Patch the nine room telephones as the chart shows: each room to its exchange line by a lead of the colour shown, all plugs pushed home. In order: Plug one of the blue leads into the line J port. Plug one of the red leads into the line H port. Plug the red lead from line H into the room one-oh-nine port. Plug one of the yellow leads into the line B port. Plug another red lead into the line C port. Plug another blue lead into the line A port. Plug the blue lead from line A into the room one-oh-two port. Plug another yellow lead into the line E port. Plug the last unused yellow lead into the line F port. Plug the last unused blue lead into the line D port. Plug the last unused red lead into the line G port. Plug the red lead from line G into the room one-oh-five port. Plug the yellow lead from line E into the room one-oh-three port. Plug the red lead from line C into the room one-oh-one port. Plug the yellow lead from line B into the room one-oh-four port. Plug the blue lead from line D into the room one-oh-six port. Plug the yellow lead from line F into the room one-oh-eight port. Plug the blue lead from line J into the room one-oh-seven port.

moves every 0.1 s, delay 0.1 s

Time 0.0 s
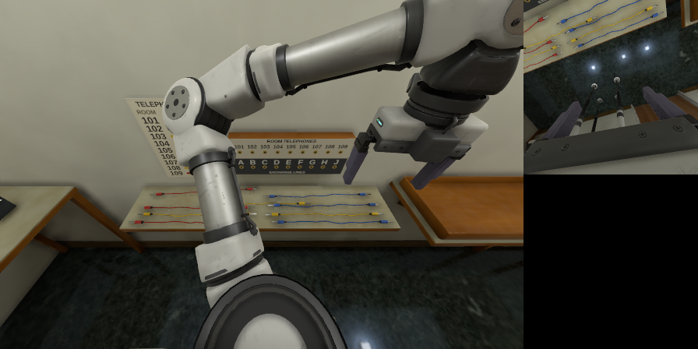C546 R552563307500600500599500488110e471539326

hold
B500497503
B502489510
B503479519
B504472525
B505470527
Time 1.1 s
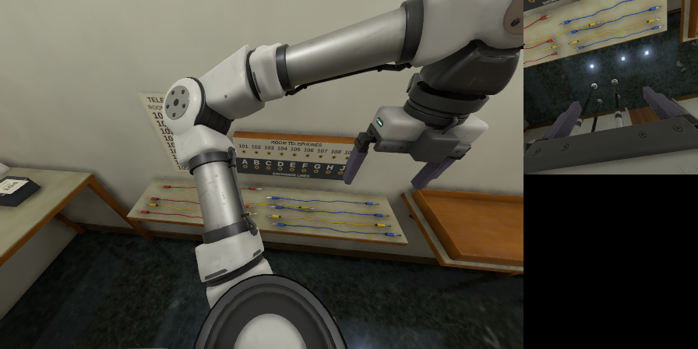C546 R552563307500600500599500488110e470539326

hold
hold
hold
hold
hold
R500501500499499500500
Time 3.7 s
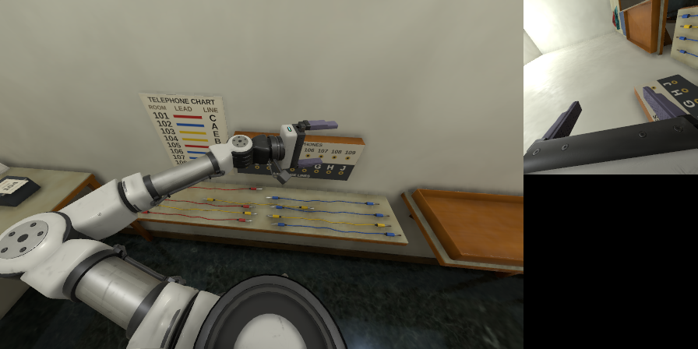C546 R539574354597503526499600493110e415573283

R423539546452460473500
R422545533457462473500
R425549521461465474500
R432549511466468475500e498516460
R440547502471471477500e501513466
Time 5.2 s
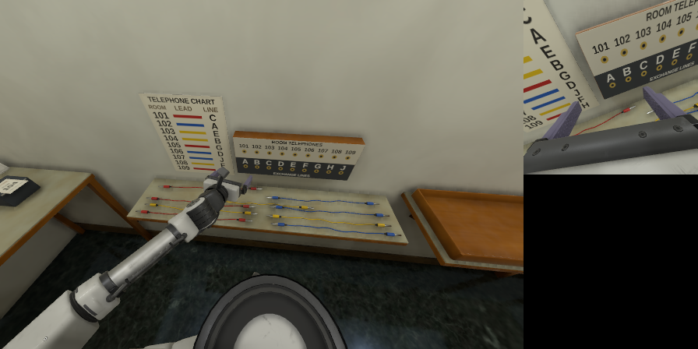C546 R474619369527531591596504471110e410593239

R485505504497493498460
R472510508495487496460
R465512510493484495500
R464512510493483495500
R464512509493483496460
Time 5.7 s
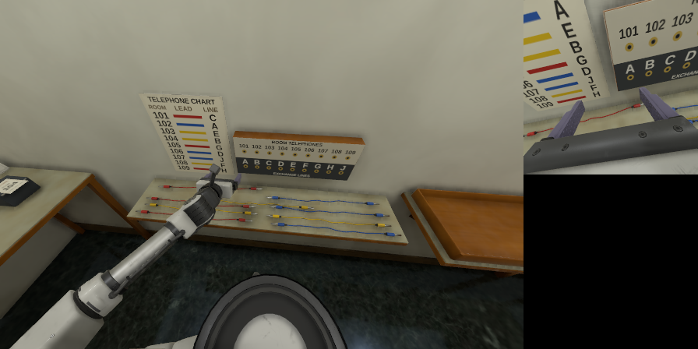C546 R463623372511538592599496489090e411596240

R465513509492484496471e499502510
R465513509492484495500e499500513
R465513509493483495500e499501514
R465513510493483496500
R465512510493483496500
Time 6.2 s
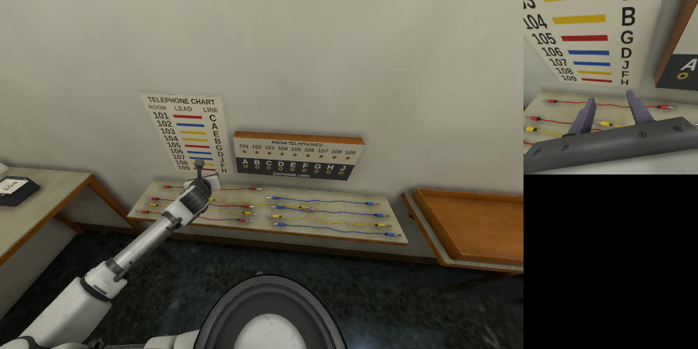C546 R444631377488550586597488521054e411599245

R465512509493483495500
R465513509493483495500e500500520
R465513509493483496500e500496523
R466513509492483496500e500496523
R466514509492483495500e501498524
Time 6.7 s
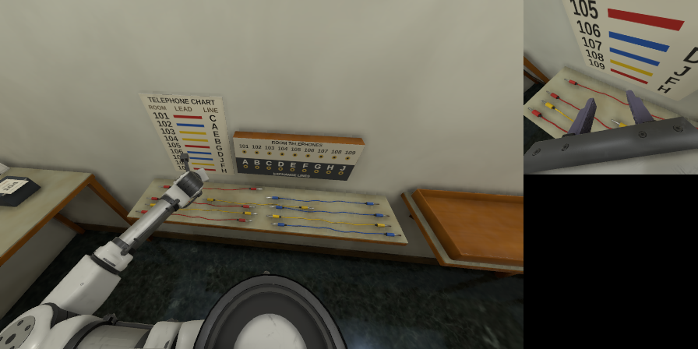C546 R425638383468563571585485551054e411599256

R465514509493484495500e502498524
R465513509493484496500e503498525
R466513509493483496500e504498527
R467515508493483495500e506500530
R466515508493483495500e507500529
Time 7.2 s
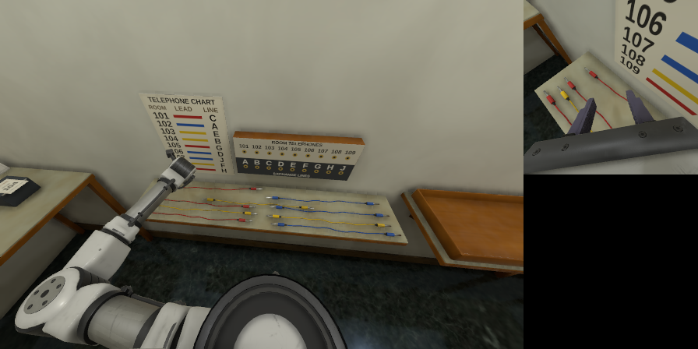C546 R407645388455575550564488576054e412598269

R466515509493483496500e509500532
R467516509493484496500e510498533
R468518508493484495500
R469519508493484496500
R474522506493486496500
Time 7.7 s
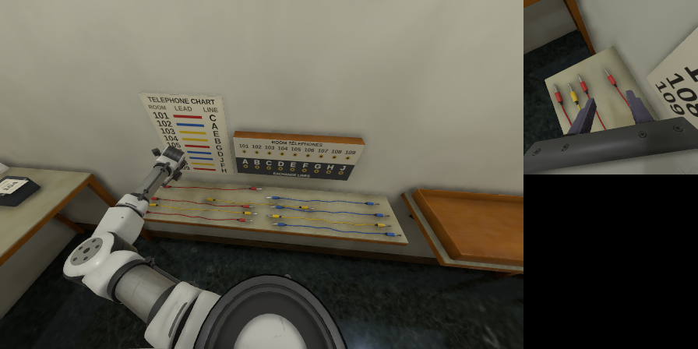C546 R389654392451584524536494593054e417598286

R479524505495488497500
R488516503
R496505501499498500500
hold
hold
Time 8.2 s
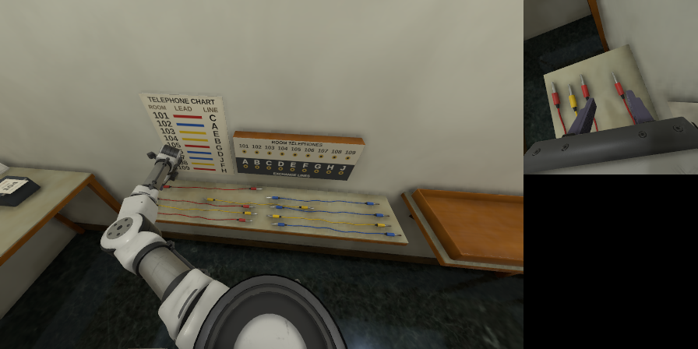C546 R381662394452587512523500597054e424600299

R496508503502494500496
R492515505504489500500
R493518505505487500500
R493516504504488501500
R495515503503493501500
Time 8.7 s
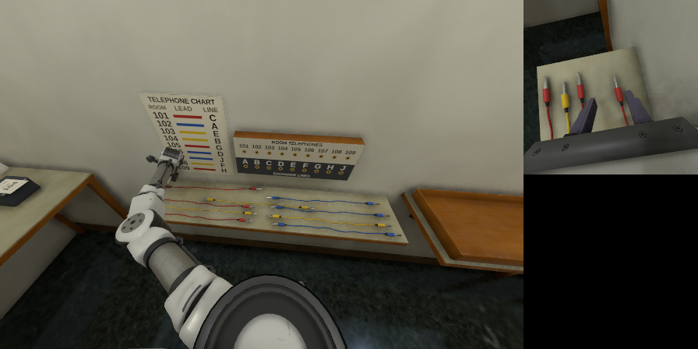C546 R379667396450586509508494600050e428603303

R499515503
R500510501
R500502501500500500500
hold
hold
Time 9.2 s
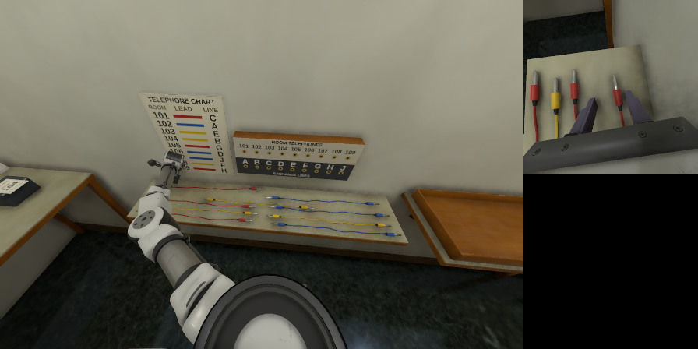C546 R378672397450586508503493600050e431605307

R500501500
R500502500
R500504500
R500505500
R500505500
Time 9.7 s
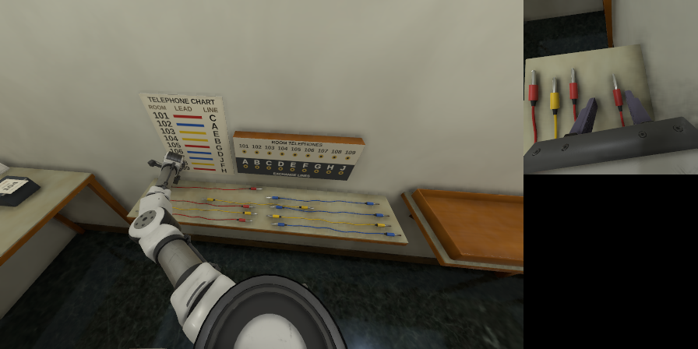C546 R378673397450586508503493600050e432606307

R500500500
hold
hold
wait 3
R500500500500500500460
R500500500500500500460
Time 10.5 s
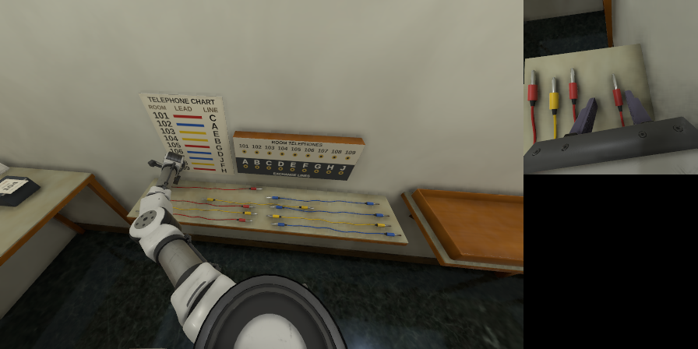C546 R378673397450586508503493600050e432606307

R500500500500500500460
R500500500500500500460
R500500500500500500466
hold
hold
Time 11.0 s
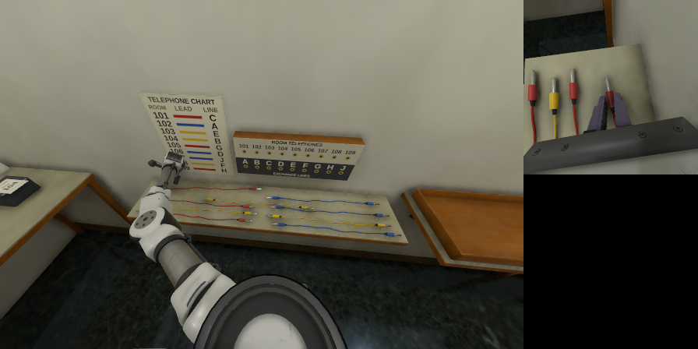C546 R378673397450586508503493600013e432606307

hold
R500485497
R500471493
R501466482499504499500
R503471470498507499500
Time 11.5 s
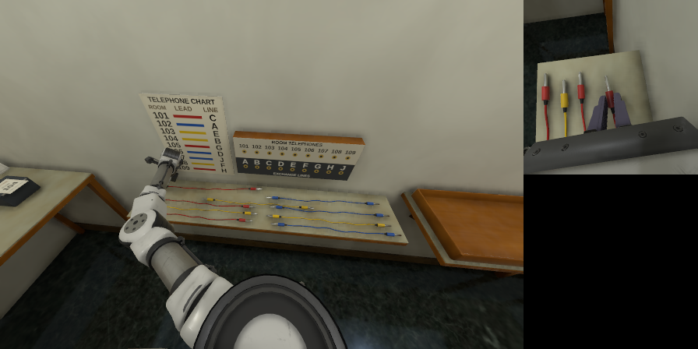C546 R378665395450586508504493600013e429604304

R503474463498509500500e471492451
R503476461498509500500e475490452
R503477460497509500500e480491453
R503478460497509500500e484492454
R503477461497510500500e487491456
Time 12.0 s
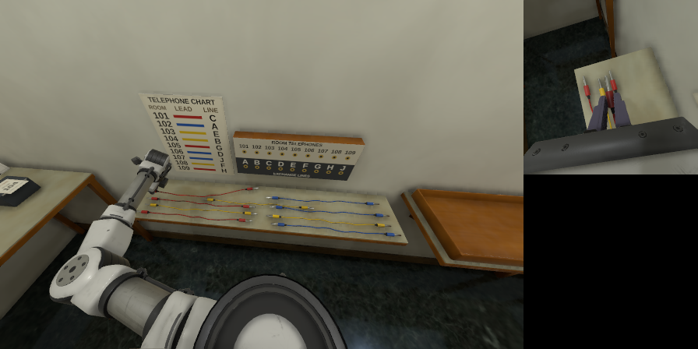C546 R380652375451586514521496598013e415600279

R503477462498510500500e489488457
R501479469498509499500
R498482481497509499500
R493493507
R488504531
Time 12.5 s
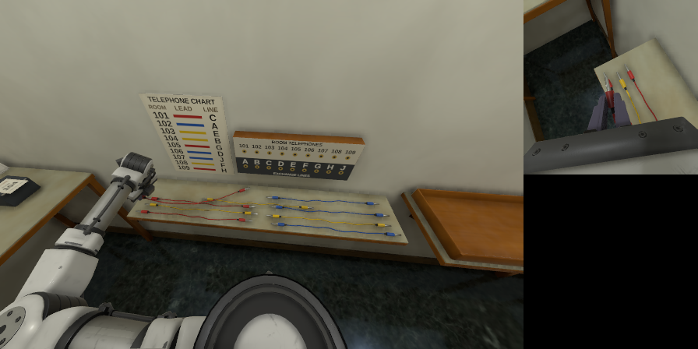C546 R380641360454587518537500593013e410594259

R487510543
R486510544e510499545
R486511543e513499545
R485514541e516502545
R485522535e517505541
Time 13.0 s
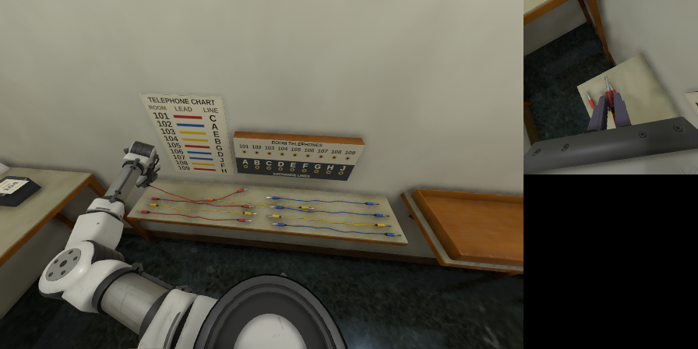C546 R372647384455587517537501593013e416595285

R484528527
R484534519
R486536512
R489533508
R493528506
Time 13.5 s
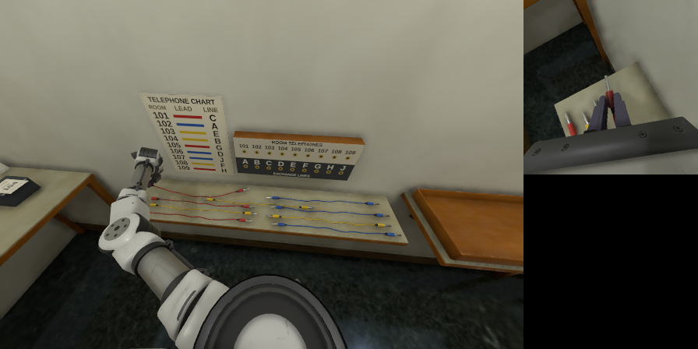C546 R365662393455587518537500593013e424599299

R497526506
R500523505
R501514502500501501500
R500504500
hold
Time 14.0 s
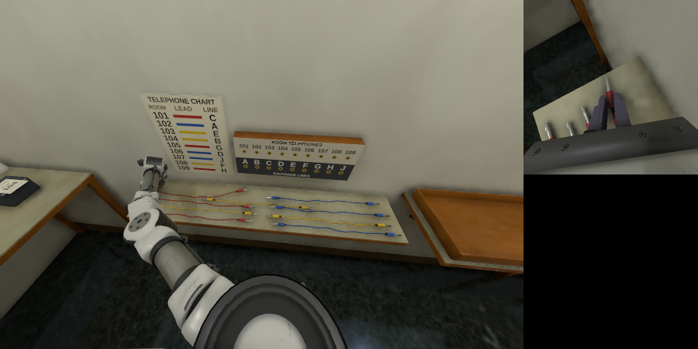C546 R364673395454587518538501593013e430605305

hold
hold
R500502500
R500504500
R500505501
R500500500
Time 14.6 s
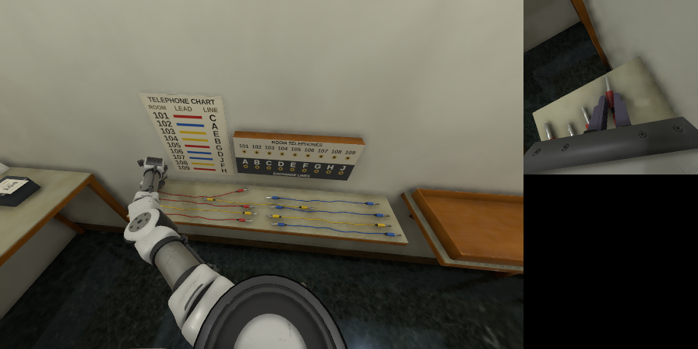C546 R363673396454587518538500593013e430605305

hold
hold
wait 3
R500500500500500500512
hold
hold
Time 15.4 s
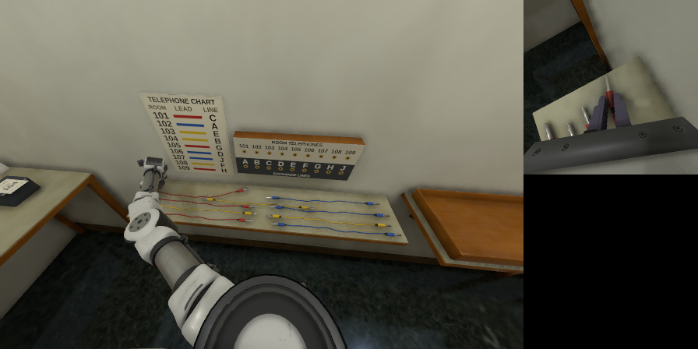C546 R363673395454587518538500593013e430605305

hold
hold
hold
hold
hold
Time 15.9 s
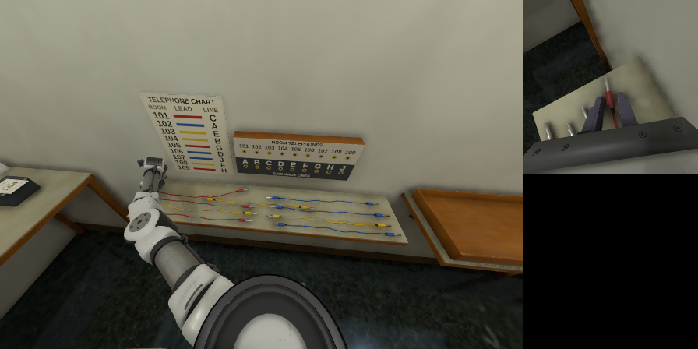C546 R363673395454587518538500593025e430605305

hold
R500488501
R503477500500500500497
R519475496
R537483492
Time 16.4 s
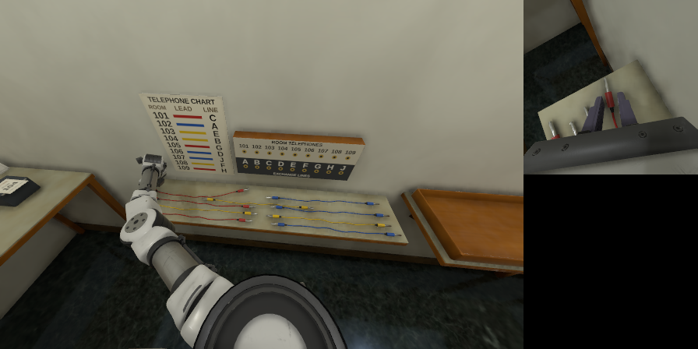C546 R365667395454587518538500593025e426603300

R549490490e483503469
R553495489e487501475
R555498489e492504481
R555500489e496507487
R555501489500499499500e498507491
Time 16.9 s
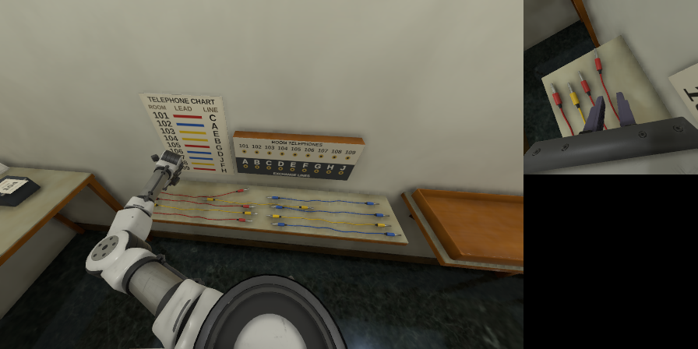C546 R388662390453586519538500593022e420604289

R554501489e499505495
R555501490499498499500
R555502490499497500500
R556502491499496500500e507508510
R556501490498495500500e509506514
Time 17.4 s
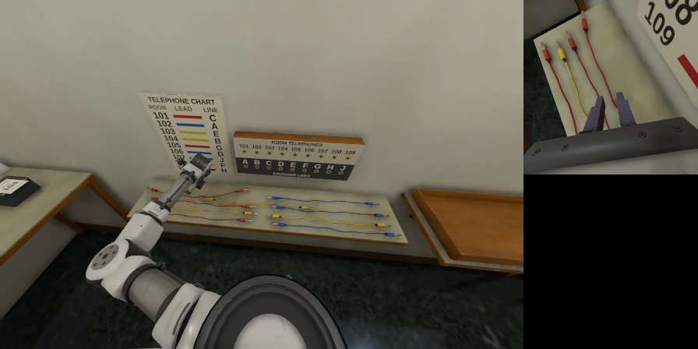C546 R420662383453586517534500594022e421609288

R555501490498495500500e511507517
R555501491499495500500e513509518
R555501491499495499500e514506521
R555500491498495500500e513493526
R555500491498495500500e513481531
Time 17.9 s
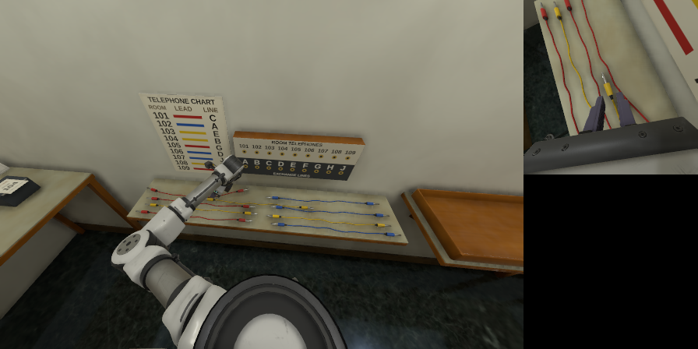C546 R446662379452587512527502596022e426612295

R555498491499496500500e514471534
R555498491499496500500e517468535
R555498491499495499500e524470537
R555498491499495499500e529470537
R554498491499495500500e534468537
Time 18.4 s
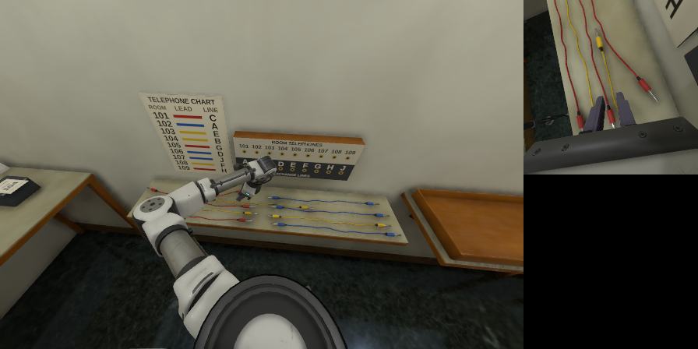C546 R478662373450587505518504598022e439595317

R554497492499495500500e538470535
R555496492499495499500e542475532
R555497492498495499500e542485527
R553499492499496499500
R546504492499497500500e539491519
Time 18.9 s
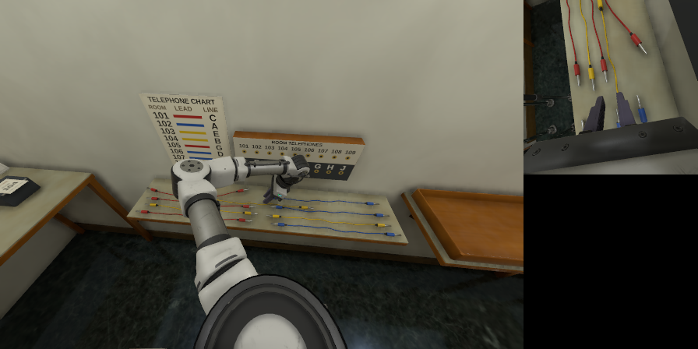C546 R505660369450586500509506599022e456585331

R536508493499497500500e534491515
R521505497
hold
hold
hold
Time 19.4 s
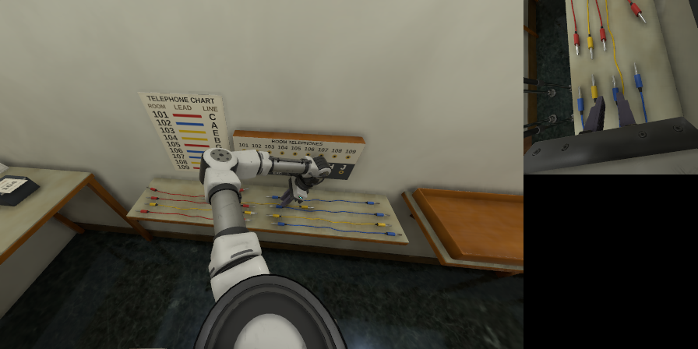C546 R520661366449586497505507600022e470582337

R497510502500502500500
R495520503500503500500
R495521502500503500500
R498516501
R499510498
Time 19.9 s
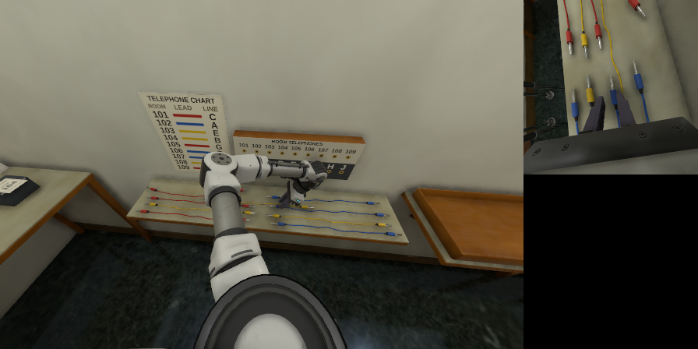C546 R518668367450586498509507599022e469585337

R500505494
R499503493
R499504493
R500506495
R500506497
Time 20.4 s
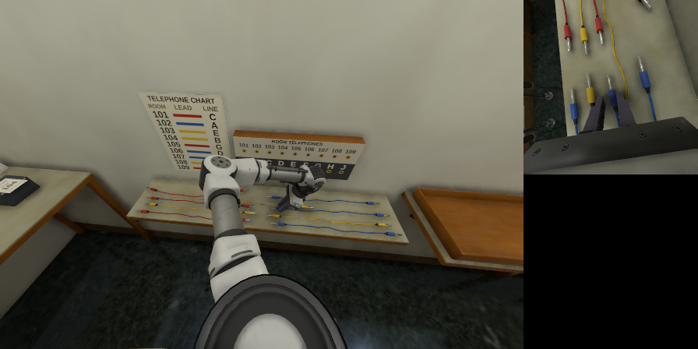C546 R518671364450586499509507599022e468588337

hold
R500501499
R500501500500500500478
hold
hold
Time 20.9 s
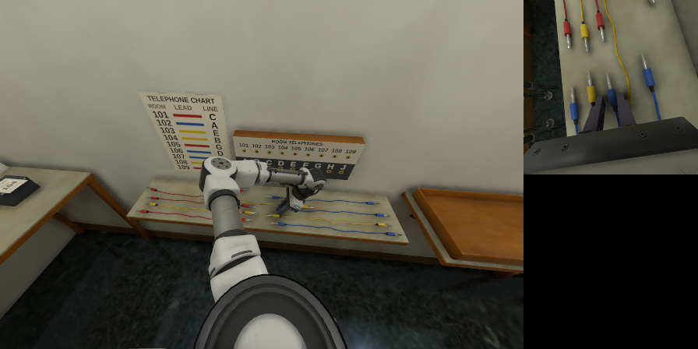C546 R518673363450586499509507599022e468589336

hold
hold
hold
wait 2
R500490500e499492500
R501479501500501499500e498485500
